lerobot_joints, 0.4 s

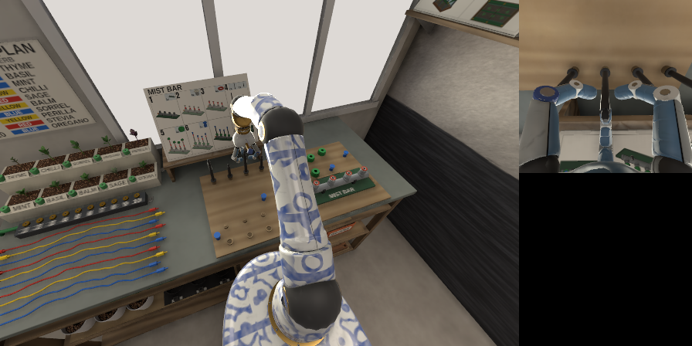R joints 10 49 12 68 -10 64 -57, 642 -31 881, 0 0 -100, 51 86 0, 29, tips 0 -22 133, 20 11 133, -19 12 133. Torso joints 493. Base. Camera 14 125 1514, 62 -22 -75, -34 -94 0
{"j1.pos": 9.7, "j2.pos": 49.4, "j3.pos": 11.7, "j4.pos": 68.0, "j5.pos": -9.6, "j6.pos": 63.5, "j7.pos": -57.0, "grip.pos": 20, "thumb_x.pos": 0.0, "thumb_y.pos": -22.4, "thumb_z.pos": 133.0, "index_x.pos": 19.6, "index_y.pos": 11.4, "index_z.pos": 132.6, "middle_x.pos": -19.0, "middle_y.pos": 11.6, "middle_z.pos": 132.7, "t1.pos": 492.7, "forward.pos": 0.0, "left.pos": 0.0, "turn_left.pos": 0.0}

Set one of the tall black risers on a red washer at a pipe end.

{"j1.pos": 9.5, "j2.pos": 51.6, "j3.pos": 11.4, "j4.pos": 69.3, "j5.pos": -10.0, "j6.pos": 59.9, "j7.pos": -56.8, "grip.pos": 14, "thumb_x.pos": 0.0, "thumb_y.pos": -17.1, "thumb_z.pos": 133.0, "index_x.pos": 15.5, "index_y.pos": 8.4, "index_z.pos": 132.6, "middle_x.pos": -14.9, "middle_y.pos": 8.5, "middle_z.pos": 132.7, "t1.pos": 492.8, "forward.pos": 0.0, "left.pos": 0.0, "turn_left.pos": 0.0}
